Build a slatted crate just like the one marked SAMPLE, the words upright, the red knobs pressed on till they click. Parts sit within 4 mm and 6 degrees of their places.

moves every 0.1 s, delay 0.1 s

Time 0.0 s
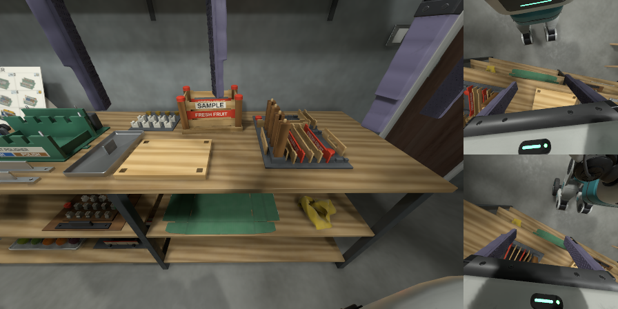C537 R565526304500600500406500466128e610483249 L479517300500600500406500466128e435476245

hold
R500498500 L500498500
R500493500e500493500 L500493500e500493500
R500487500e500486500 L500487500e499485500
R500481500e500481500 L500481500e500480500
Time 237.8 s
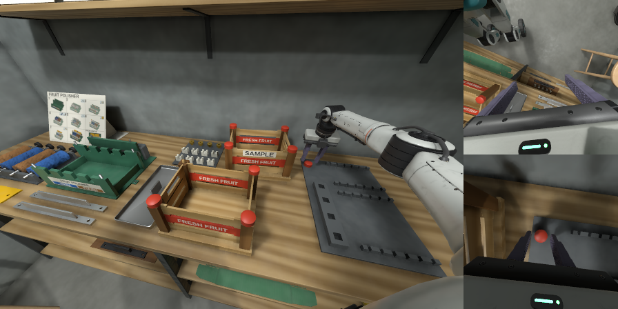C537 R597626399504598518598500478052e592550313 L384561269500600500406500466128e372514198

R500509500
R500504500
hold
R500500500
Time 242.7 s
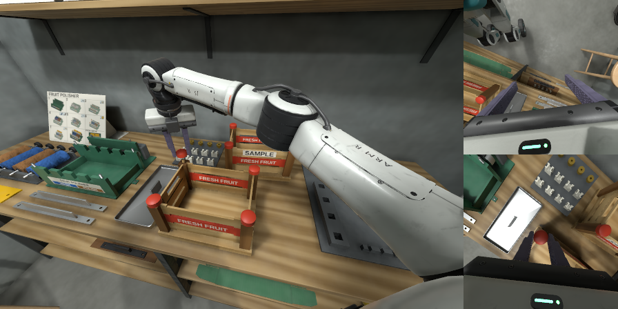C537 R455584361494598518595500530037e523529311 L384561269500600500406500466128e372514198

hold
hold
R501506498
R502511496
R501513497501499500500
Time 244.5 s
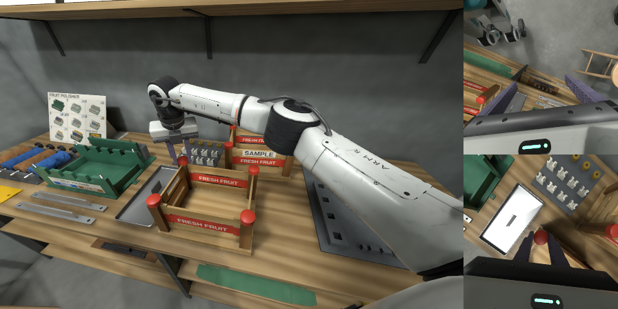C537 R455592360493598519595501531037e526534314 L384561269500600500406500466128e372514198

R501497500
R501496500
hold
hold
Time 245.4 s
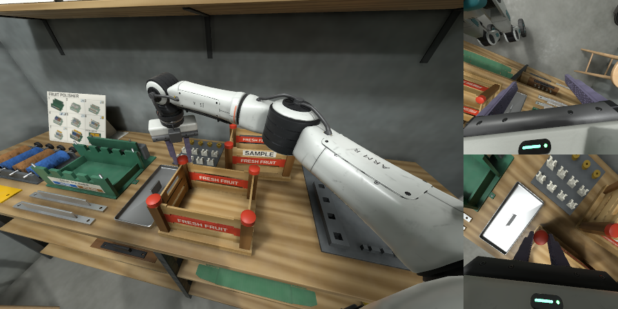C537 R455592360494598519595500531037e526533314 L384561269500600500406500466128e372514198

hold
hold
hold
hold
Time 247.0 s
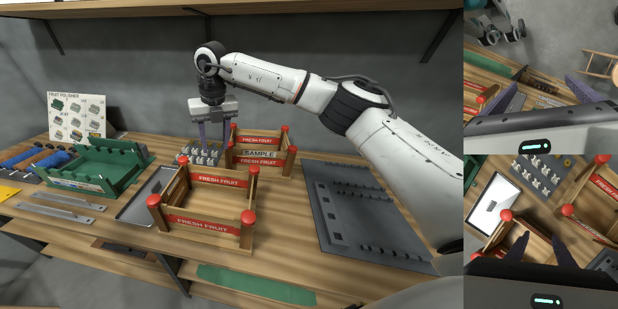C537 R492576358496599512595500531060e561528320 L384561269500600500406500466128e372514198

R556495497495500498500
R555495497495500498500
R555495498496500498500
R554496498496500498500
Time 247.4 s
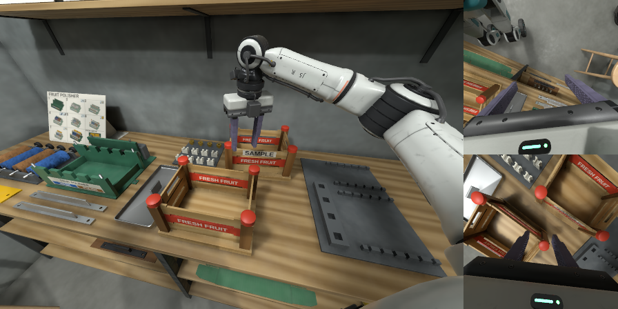C537 R516574357498600506595500531060e580529317 L384561269500600500406500466128e372514198

R550496498496500499500e534493487
R542496498496500499500e528491487
R533496498497500499500
R522498499498500499500
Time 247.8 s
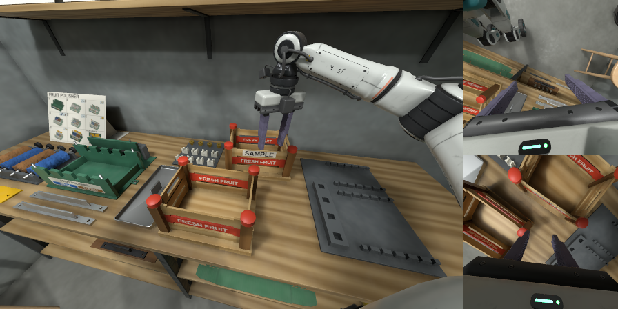C537 R535573356499600501595501531060e593527312 L384561269500600500406500466128e372514198

R514499499
hold
hold
R500500501
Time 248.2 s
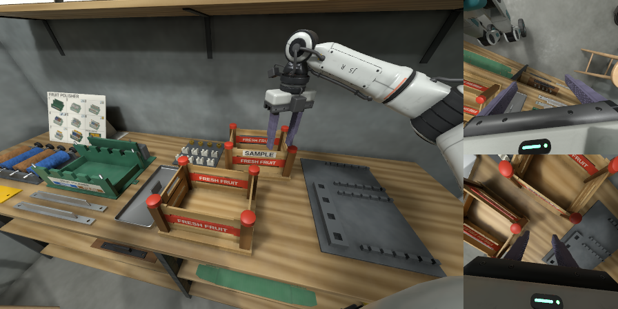C537 R539572356499600500595500531060e595528310 L384561269500600500406500466128e372514198

hold
R500500500
hold
hold
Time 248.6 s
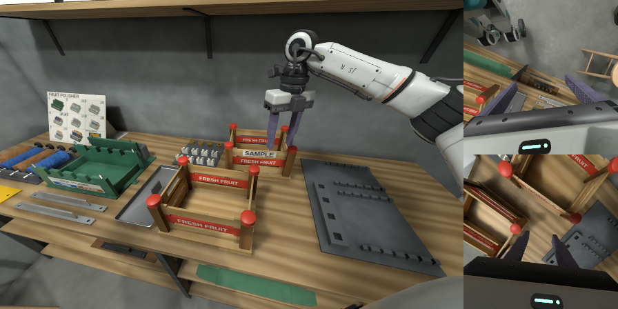C537 R539572356500600500595500531060e595528310 L384561269500600500406500466128e372514198

hold
hold
hold
hold
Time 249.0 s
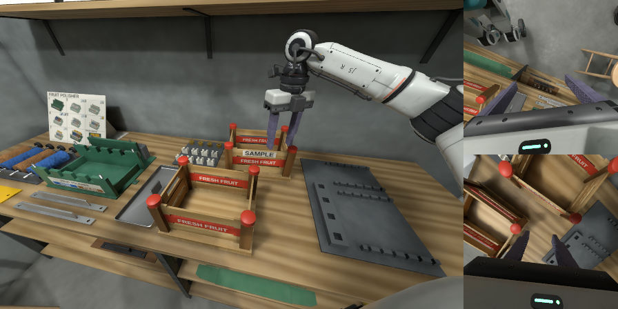C537 R539572356500600500595500531060e595527310 L384561269500600500406500466128e372514198

hold
hold
hold
hold
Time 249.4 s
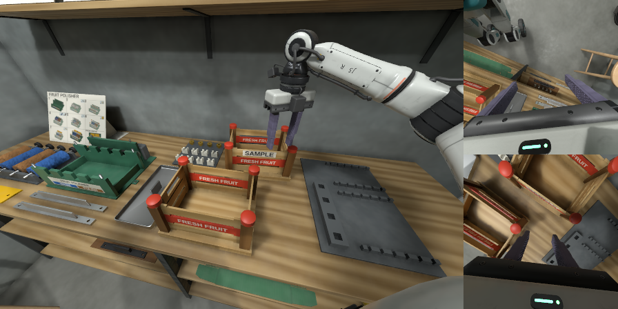C537 R539572356500600500595500531060e595527310 L384561269500600500406500466128e372514198

done
